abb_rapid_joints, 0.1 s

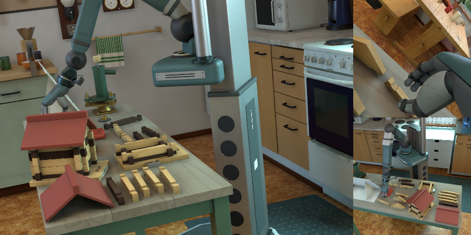R joints -33 38 118 -10 -6, 494 294 100, -2 -8 -100, 79 61 -6, 25, tips 15 27 124, 23 67 125, 6 67 125. Torso joints 657. Base. Camera -647 1902 550, 37 -89 -24, -93 -36 -11
MoveAbsJ [-33.3,37.5,118.4,-9.9,-5.5], vmax, fine, tool0;
g_MoveTo 25.2;
Set_thumb [15.4,26.8,124.1];
Set_index [23.4,66.7,125.1];
Set_middle [6.4,67.2,125.3];
Set_torso [656.6];
Set_base [0.0,0.0,0.0];

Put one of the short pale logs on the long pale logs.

MoveAbsJ [-29.1,43.3,112.9,-11.0,-2.4], vmax, fine, tool0;
g_MoveTo 25.4;
Set_thumb [15.6,26.9,124.2];
Set_middle [6.4,67.0,125.2];
Set_base [-0.3,0.0,0.0];
